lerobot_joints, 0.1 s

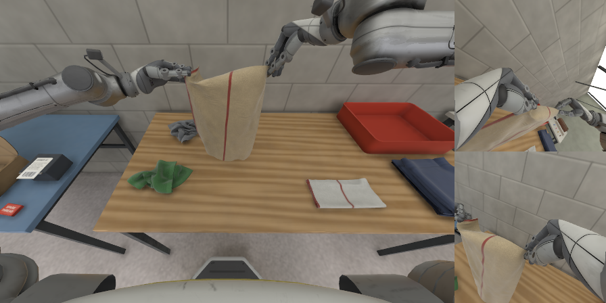R joints 100 81 -77 135 66 -51 89, 583 -122 456, 17 39 -91, 96 16 24, 0, tips 19 51 133, 26 58 137, 4 44 132, -11 50 131. L joints 55 78 -43 125 132 -9 53, 587 118 445, -18 -98 0, -98 18 0, 0, tips 18 -48 134, 27 -53 135, 7 -52 136, -11 -51 131. Torso joints 728. Base. Head 0 49. Camera 133 1 623, 66 0 -75, 0 -100 0
{"right_j1.pos": 99.8, "right_j2.pos": 81.0, "right_j3.pos": -76.9, "right_j4.pos": 135.3, "right_j5.pos": 66.2, "right_j6.pos": -51.4, "right_j7.pos": 88.8, "right_grip.pos": 0, "right_thumb_x.pos": 18.6, "right_thumb_y.pos": 50.6, "right_thumb_z.pos": 133.4, "right_index_x.pos": 26.1, "right_index_y.pos": 58.5, "right_index_z.pos": 136.9, "right_middle_x.pos": 4.4, "right_middle_y.pos": 44.3, "right_middle_z.pos": 132.1, "right_ring_x.pos": -11.4, "right_ring_y.pos": 50.4, "right_ring_z.pos": 130.8, "left_j1.pos": 55.0, "left_j2.pos": 78.4, "left_j3.pos": -43.2, "left_j4.pos": 124.7, "left_j5.pos": 132.1, "left_j6.pos": -8.6, "left_j7.pos": 52.6, "left_grip.pos": 0, "left_thumb_x.pos": 18.1, "left_thumb_y.pos": -48.3, "left_thumb_z.pos": 134.2, "left_index_x.pos": 26.9, "left_index_y.pos": -53.5, "left_index_z.pos": 135.4, "left_middle_x.pos": 6.5, "left_middle_y.pos": -51.9, "left_middle_z.pos": 136.3, "left_ring_x.pos": -11.2, "left_ring_y.pos": -51.1, "left_ring_z.pos": 131.1, "t1.pos": 727.5, "forward.pos": 0.0, "left.pos": 0.0, "turn_left.pos": 0.0, "pan.pos": 0.1, "tilt.pos": 48.6}

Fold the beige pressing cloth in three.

{"right_j1.pos": 101.8, "right_j2.pos": 81.2, "right_j3.pos": -78.9, "right_j4.pos": 135.1, "right_j5.pos": 66.8, "right_j6.pos": -50.7, "right_j7.pos": 88.7, "right_grip.pos": 0, "right_thumb_x.pos": 22.6, "right_thumb_y.pos": 81.6, "right_thumb_z.pos": 116.5, "right_index_x.pos": 18.8, "right_index_y.pos": 33.1, "right_index_z.pos": 125.0, "right_middle_x.pos": 5.7, "right_middle_y.pos": 40.6, "right_middle_z.pos": 129.2, "right_ring_x.pos": -11.3, "right_ring_y.pos": 52.1, "right_ring_z.pos": 131.2, "left_j1.pos": 55.3, "left_j2.pos": 78.5, "left_j3.pos": -43.3, "left_j4.pos": 124.7, "left_j5.pos": 132.2, "left_j6.pos": -8.8, "left_j7.pos": 52.8, "left_grip.pos": 0, "left_thumb_x.pos": 19.2, "left_thumb_y.pos": -63.7, "left_thumb_z.pos": 128.1, "left_index_x.pos": 21.9, "left_index_y.pos": -41.6, "left_index_z.pos": 130.8, "left_middle_x.pos": 6.2, "left_middle_y.pos": -45.9, "left_middle_z.pos": 133.0, "left_ring_x.pos": -11.2, "left_ring_y.pos": -51.5, "left_ring_z.pos": 130.8, "t1.pos": 725.3, "forward.pos": 0.1, "left.pos": 0.2, "turn_left.pos": 0.0, "pan.pos": 0.0, "tilt.pos": 48.6}
